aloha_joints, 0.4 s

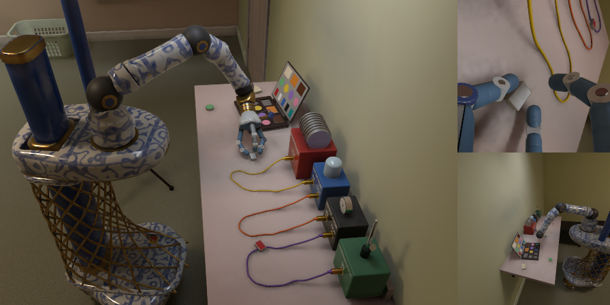R joints -35 66 5 82 123 -74 31, 528 130 38, 22 -79 -57, -76 -51 40, 39, tips 0 -27 147, 24 14 146, -24 14 146. Torso joints 589. Base. Camera 573 -1028 1002, -9 76 -65, 99 12 0
[-0.619, 1.147, 0.080, 1.427, 2.155, -1.296, 0.539, 0.27, 0.000, -0.027, 0.147, 0.024, 0.014, 0.146, -0.024, 0.014, 0.146, 0.589, 0.000, 0.000, 0.000]

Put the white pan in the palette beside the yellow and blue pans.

[-0.628, 1.168, 0.078, 1.438, 2.137, -1.273, 0.560, 0.24, 0.000, -0.024, 0.146, 0.021, 0.012, 0.146, -0.021, 0.012, 0.146, 0.589, 0.000, 0.000, 0.000]
